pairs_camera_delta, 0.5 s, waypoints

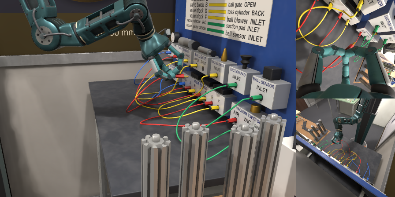R 86 -71 841, 60 78 18, 24 4 -97, 1, tips 0 -10 137, 5 3 134, -9 5 138. Base. Camera 375, 1 -94 -34

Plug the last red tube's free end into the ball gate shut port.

position x=+32 y=-30 z=+101 rotation rx=-0.9 ry=-18.6 rz=-8.1 grip=+2 thumb thumb_x=+0 thumb_y=+16 thumb_z=-13 index index_x=-15 index_y=-9 index_z=-14 middle middle_x=+20 middle_y=-11 middle_z=-20 | base forward=+0 left=+0 turn_left=+0.0
